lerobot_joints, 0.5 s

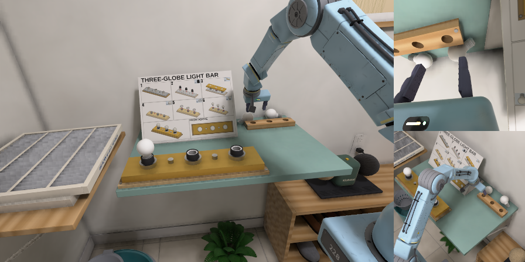R joints 67 45 -13 86 -8 33 8, 199 -637 106, -5 -39 -92, 100 -3 -5, 62. Torso joints 535. Camera 477 218 432, -4 -90 -43, -100 7 -6
{"j1.pos": 67.3, "j2.pos": 44.5, "j3.pos": -12.8, "j4.pos": 86.3, "j5.pos": -8.2, "j6.pos": 33.0, "j7.pos": 7.5, "grip.pos": 86, "t1.pos": 535.4}

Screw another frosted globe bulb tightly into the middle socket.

{"j1.pos": 83.2, "j2.pos": 49.1, "j3.pos": -3.3, "j4.pos": 84.3, "j5.pos": -17.6, "j6.pos": 23.0, "j7.pos": -19.8, "grip.pos": 86, "t1.pos": 535.4}
